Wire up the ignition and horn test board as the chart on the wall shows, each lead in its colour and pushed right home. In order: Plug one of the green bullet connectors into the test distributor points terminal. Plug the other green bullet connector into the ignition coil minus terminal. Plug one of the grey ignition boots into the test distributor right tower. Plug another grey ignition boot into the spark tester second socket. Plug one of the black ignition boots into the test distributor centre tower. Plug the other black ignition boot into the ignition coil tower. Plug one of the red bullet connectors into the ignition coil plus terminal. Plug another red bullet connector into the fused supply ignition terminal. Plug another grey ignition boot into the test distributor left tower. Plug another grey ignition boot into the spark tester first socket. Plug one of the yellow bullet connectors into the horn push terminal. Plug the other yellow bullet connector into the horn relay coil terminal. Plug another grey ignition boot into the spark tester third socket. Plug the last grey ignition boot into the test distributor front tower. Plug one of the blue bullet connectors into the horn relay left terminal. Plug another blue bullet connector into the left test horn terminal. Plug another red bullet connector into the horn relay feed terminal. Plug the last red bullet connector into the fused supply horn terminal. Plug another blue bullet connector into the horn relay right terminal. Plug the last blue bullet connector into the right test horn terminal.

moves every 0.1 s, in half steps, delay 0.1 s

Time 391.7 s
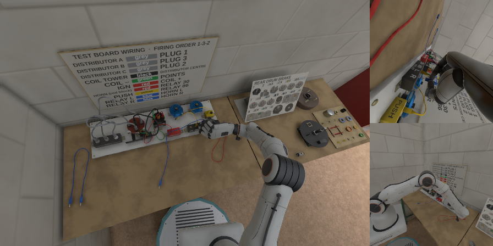C564 R550723362437529572424496435000t524552654i526577657m509564589r486561579l469559572e592627271

R496504499
R496506499
R498506499498500501500
R499508498
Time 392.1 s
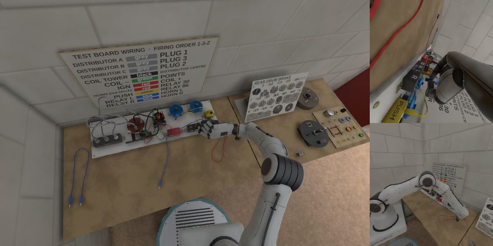C564 R549724363436530571424495435000t524552654i526577657m509564589r486561579l469559572e592628272

R499506498
R499504498
R499502498
R499504498
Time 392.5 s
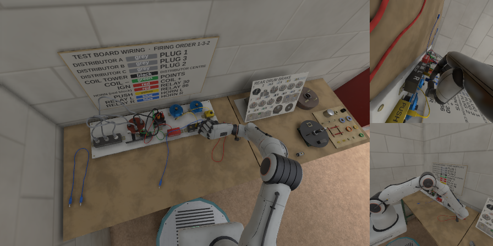C564 R549726363436530571424494435000t524552654i526577657m509564589r486561579l469559572e592629272

R499504498
R499498498i501493496
Rt502507497
hold
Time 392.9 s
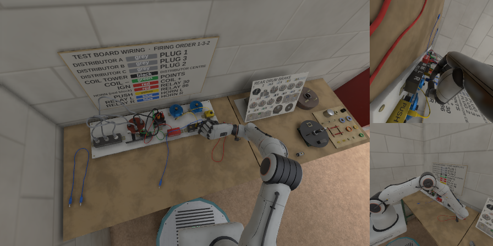C564 R549726363436530571424494435000t524552654i526577657m509564589r486561579l469559572e592629273

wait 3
Rt501506497
R501496498t501505498i501494497
R501494498
R501492498502500499500
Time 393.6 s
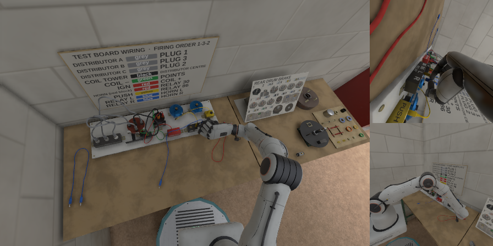C564 R549726363436530571424494435000t524552654i526577657m509564589r486561579l469559572e592629272

R504496499
R504498499502500499500
R501500498
R499502498
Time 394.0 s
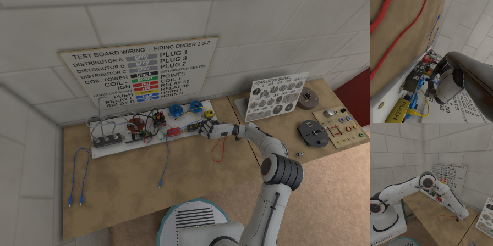C564 R550725363436530571424495435000t524552655i526577657m509564589r486561579l469559572e592629272

R499504498
R499504498
R499502498
R499504498
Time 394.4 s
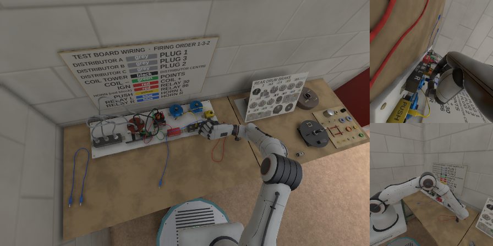C564 R550726363436530571424495435000t524552655i526577657m509564589r486561579l469559572e592629273

R501504498
R501506498t502505498
R499506498t502506497i501493496
R499498498t502508496i502491495
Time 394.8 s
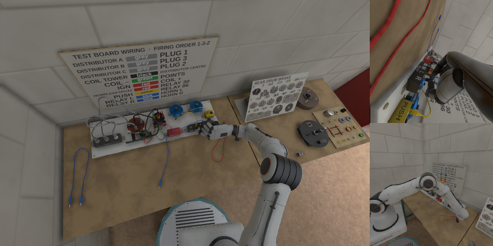C564 R550727363436529571424495435000t524552655i526577657m509564589r486561579l469559572e592630273

Rt502509496
hold
hold
hold
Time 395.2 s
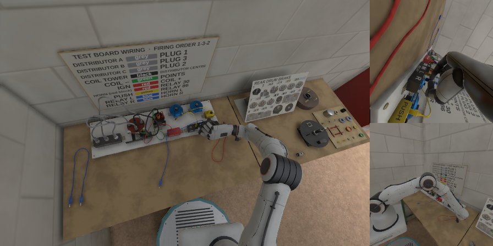C564 R550727363436530571424495435000t524552654i526577657m509564589r486561579l469559572e592630273

hold
Rt502510495i502490494
R499502498t503516492i503484490m500499501r499500501l501500501
R499506496t504521489i504480487r499500500
R499510498
R499512498t504521489i504479486
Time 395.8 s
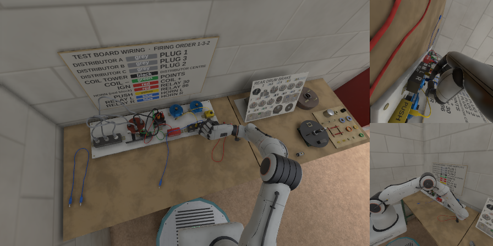C564 R550727363436529571424495435000t524552654i527577657m509564589r485561580l469559573e592630273

R499512498
R499512498l500500499
R499514498
R501516498
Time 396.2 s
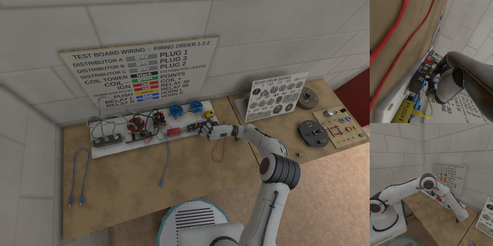C564 R550729363436529571424495435000t523553654i526577657m509563589r485561580l469559573e592632273

R501520496
R499518498
R501518496
R501522496
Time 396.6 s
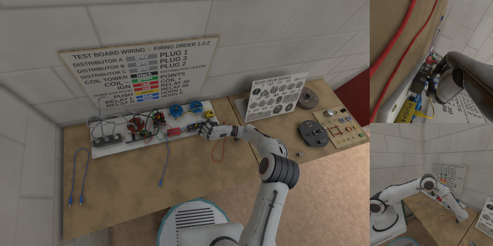C564 R550730363436529571424496435000t522553654i526578657m509563589r485561580l468559572e593633274

hold
hold
hold
R499506498t504513494i503486492
R499498498500500500500t501502499i501497499
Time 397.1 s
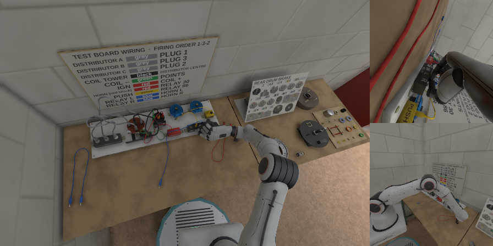C564 R550731363437529571424496435000t521553654i526578658m509563589r485561580l468559572e593633274

R499496498t500499500i500501500
Rt499498500i499502500
Rt499498500i499502500
Rt500497500i500503500
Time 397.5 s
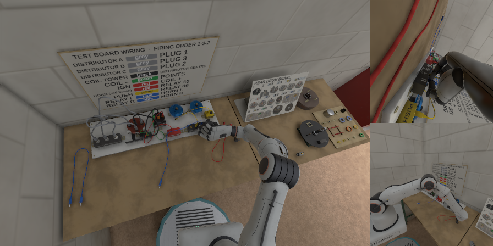C564 R550731363437530571424495435000t521552654i526579658m509563589r485561580l468559572e593633274

Rt501493500i499509499m500500503r500499502l501498503
Rt502495500m500498509r501495505l501498505
Rt502498500i499504499m500497511r500497509l501497508
Rt502500501m500499510r500499505l501498507
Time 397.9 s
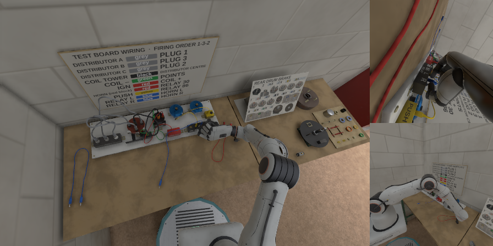C564 R550731363437529571424495435007t522546654i525587657m509563593r486559582l469558575e593633274

Ri500499500m500500503r500500503l500500504
Rt501500500m500500503r500500503l501500502
Rm500501503l501500503
R502494493495500495500r500500503
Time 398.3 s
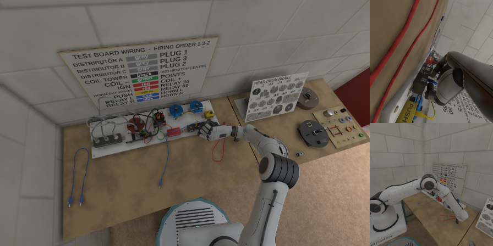C564 R550731363437529571424495435007t524546655i525588657m509561602r486557589l469556581e593633274

R509490487488500489500r500500503
R513484482480498483500r500500503l500500501
R521482477473500477500
R530472466467500472500
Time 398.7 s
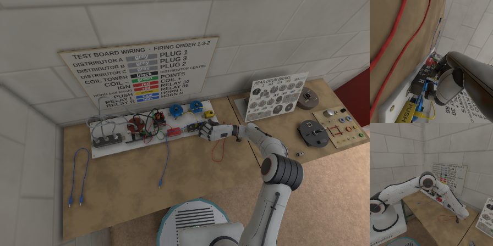C564 R552730360439540568424496435007t524546654i525588657m509562605r486557593l470556584e592628272

R535464457466500470500l501500500
R534462459477500479500
R523464464487502491500
R504468463482514497500
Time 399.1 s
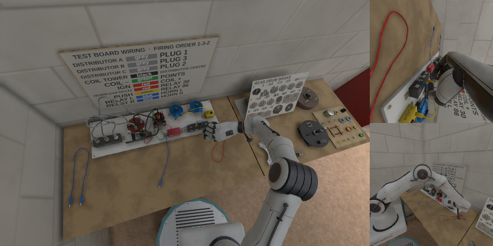C564 R559725352449563558423497436007t524546654i525588657m509562605r486557594l470556584e590615265

R480468460474528495500
R456478463467536495500
R444490470463540496500
R442494473463542496500
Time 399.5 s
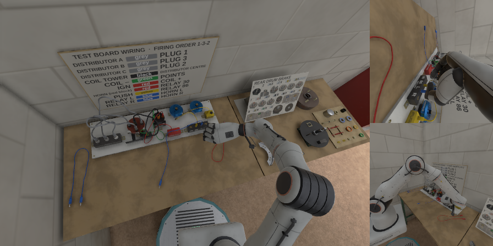C564 R557719344462575554413490453007t524546654i525588657m509562605r486557594l470556584e585603256

R444490472463542496500
R443490468465542495500
R443494468467542495500
R443494468468544497500
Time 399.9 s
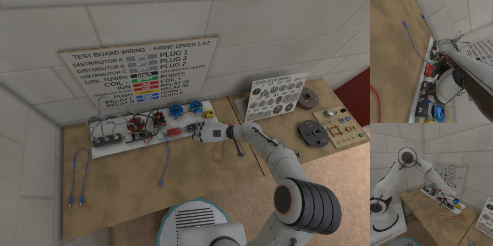C564 R546719338481590540402485487007t524546654i525588657m509562605r486557594l470556584e576594248

R443494468468544499500
R442494465470544496500
R442496465470546496500
R443496462472546498500
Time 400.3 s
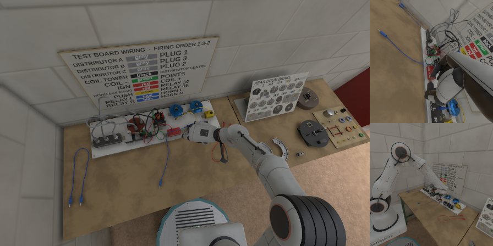C564 R534720330495598520403490524007t524546654i525588657m509562605r486557594l470556584e567588239

R448498463475544499500
R461506472484534501500
R477514484492520500500
R491512490496510501500
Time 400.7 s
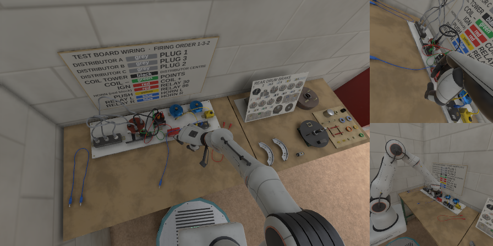C564 R523720321500600502416499554007t524546654i525588657m509562605r486557594l470556584e562585233

R499504496
hold
hold
hold
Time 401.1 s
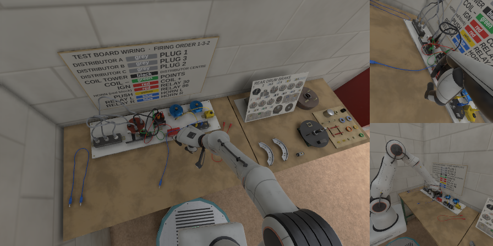C564 R522722320500600500419500558007t524546654i525588657m509562605r486557594l470556584e561585233

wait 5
R504498499
hold
hold
hold
R499480498t501499500i500501500
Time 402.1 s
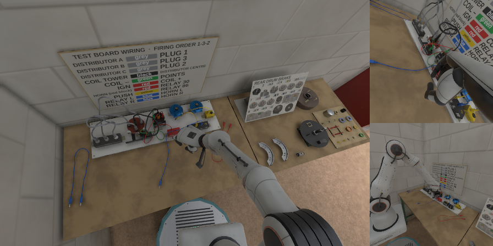C564 R522722321500600500418500558007t524546654i525588657m509562605r486557594l470556584e561585233

R496466493498498501500
R479476471493492504500t500499500
R462502446488484508500
R452524433484480509500
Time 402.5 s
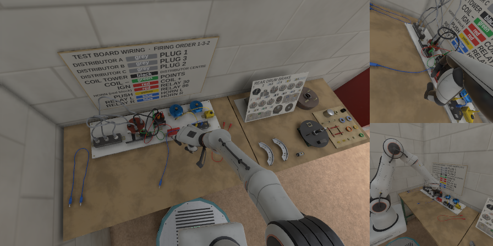C564 R520718318499600498417500556009t525545655i525588657m509562605r486557594l470556584e561584230

R446536426482478511500
R444542422482478511500
R444542422482478511500
R444542422482478511500
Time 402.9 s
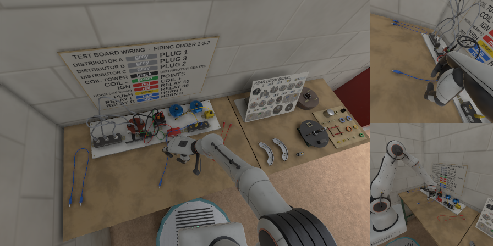C564 R509725302494599486409501542009t524545654i525589657m509562605r486557594l470556584e558586234

R447544424482478511500
R450548427482480511500
R457550435484482511500
R476548459
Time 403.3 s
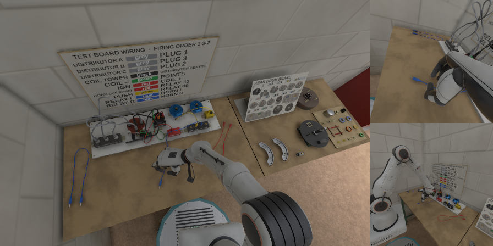C564 R497734285491596472404499526009t524545654i525589657m509562605r486557594l470556584e552591242

R493544483495498505500
R501526496
R502508499501500502500
hold
